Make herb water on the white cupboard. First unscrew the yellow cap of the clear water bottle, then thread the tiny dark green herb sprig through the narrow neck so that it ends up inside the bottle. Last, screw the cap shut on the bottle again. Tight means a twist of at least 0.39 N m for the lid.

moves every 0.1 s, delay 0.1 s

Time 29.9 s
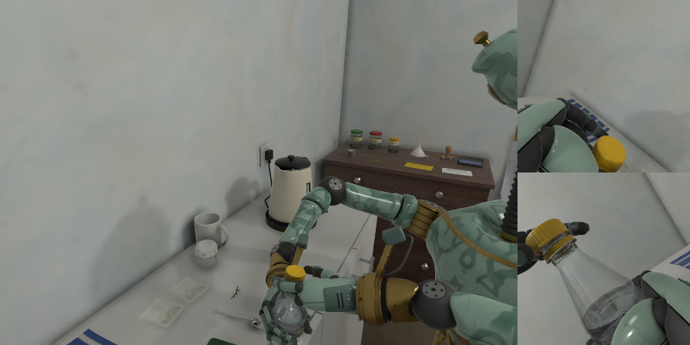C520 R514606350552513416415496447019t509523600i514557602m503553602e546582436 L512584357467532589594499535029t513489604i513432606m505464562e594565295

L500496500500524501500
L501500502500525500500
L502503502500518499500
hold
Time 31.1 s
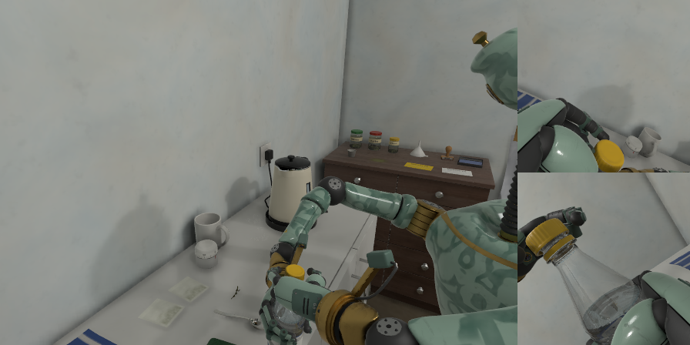C520 R514606350552513416416496447019t509523600i514557602m503553602e546582436 L512582357509531595600500491024t513486604i513436606m505464562e586560307

Lt500496500i500506500
Lt500496500i500506500
Lt500496500i500506500
Lt500496500i500501500
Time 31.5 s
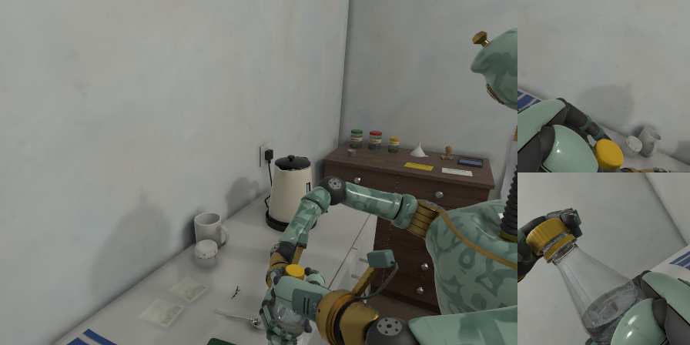C520 R514606350552513416416496447020t510523600i514557602m503553602e546582436 L512582357509531595600500491016t513482604i513442606m505464562e586560307

Lt500499500i500504499
Lt500492498i501511497m500500498
Lt501485496i502518494m500500497
L502500500500499500500t502482494i503520493
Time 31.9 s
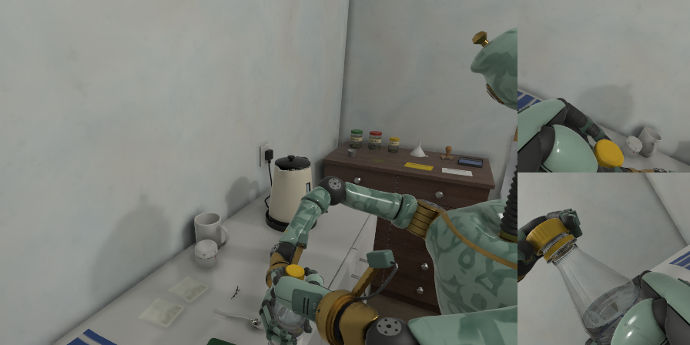C520 R514606350552513416415496447020t510523600i514557602m503553602e546582436 L512582357509531595600500491014t513480605i513443606m505464562e586560307

R502499500500501500500 L502499501500492501500t502481495m500500497
R502499501500503500500 L503499501501481501500
R502499501501503500500 L504499501501477500500t501482495m500500497
R502499500500503501500 L504500501500479500500
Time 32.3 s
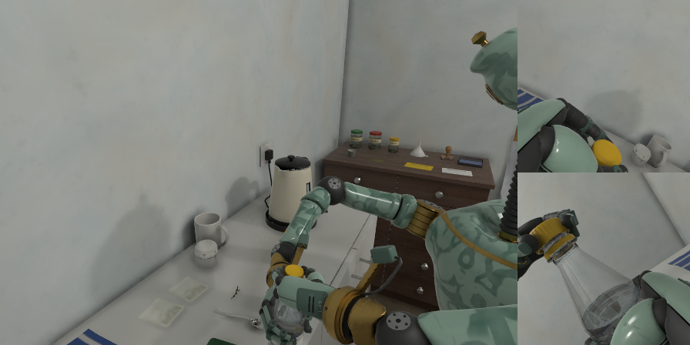C520 R514606350551513415414496448020t511523600i514557602m503553602e546582437 L512582357495530595600501505011t513478604i514446605m505463558e590558304

R501500500500503501500 L503502502499481499500
R501500499500503500500 L503504501499479498500m500500498e491538474
R501500499500504500500 L502502500499472499500
R501498500500505500500 L501498500500465501500m500500498
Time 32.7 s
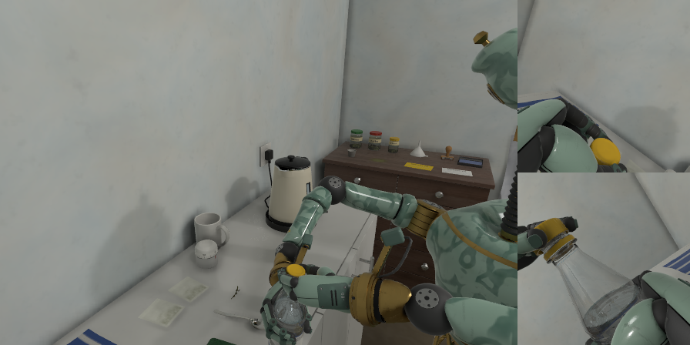C520 R514606350547513413412496452019t509523600i514557602m503553602e546582438 L512583358467532589593499536009t513477604i514447605m505463555e592567294

R501497501500506500500 L502497503500460502500
R501498502500506500500 L502497504500458502500
R501499501501506500500 L502498503500459501500
R501500500501506500500 L501499502500459501500
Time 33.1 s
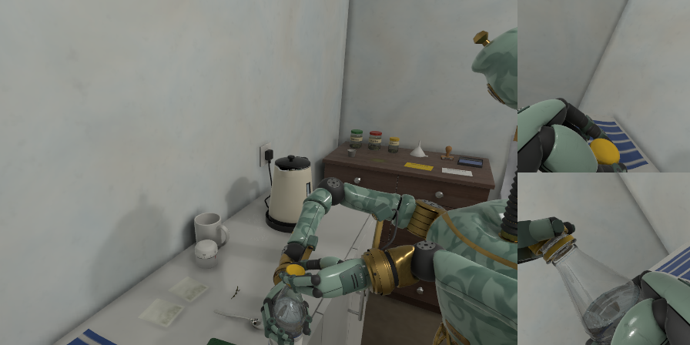C520 R514606350539512409409496460019t510523600i514557602m503553602e547585441 L511582357423531556558500581009t513476604i514447605m505463554e584565305

R502500499500505500500 L501499501500461501500
R502500498500504500500 L502499501499465500500e490501561
R503500498501504500500 L503499500499469500500e497503556
R504499498501503500500 L503498500500475501500
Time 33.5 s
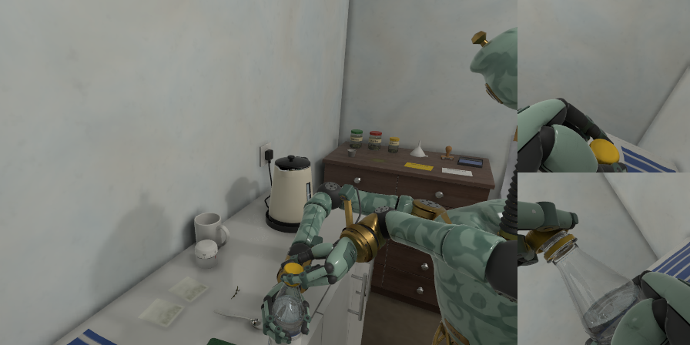C520 R512606350532512406406496467019t510523600i514557602m503553602e547589444 L510582357405531504504500600009t514476604i514447604m505463553e577561331

R504499498501502500500 L503497500500486501500
L502497499500495501500
L502497498
L502497498
